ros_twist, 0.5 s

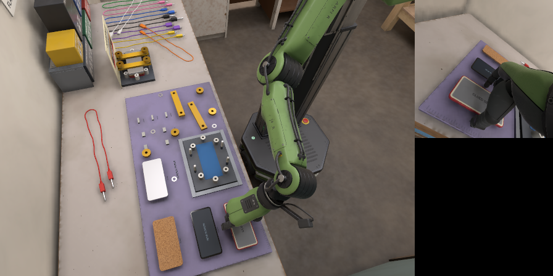R 456 -585 28, 0 0 -100, -8 -100 0, 48, tips 15 3 125, 15 90 126, 6 44 74, -10 40 66. Base. Camera 565 -722 728, -48 18 -86, 34 94 1

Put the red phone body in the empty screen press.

twist: {linear: {x: 0.000, y: 0.000, z: 0.000}, angular: {x: 0.00, y: 0.00, z: 0.00}}
gripper: {position: 0.035}
thumb: {thumb_x: 0.000, thumb_y: 0.012, thumb_z: 0.000}
index: {index_x: 0.000, index_y: -0.017, index_z: 0.000}
middle: {middle_x: 0.000, middle_y: 0.000, middle_z: 0.000}
ring: {ring_x: 0.000, ring_y: 0.000, ring_z: 0.000}
cmd_vel: {linear: {x: 0.000, y: 0.000}, angular: {z: 0.000}}
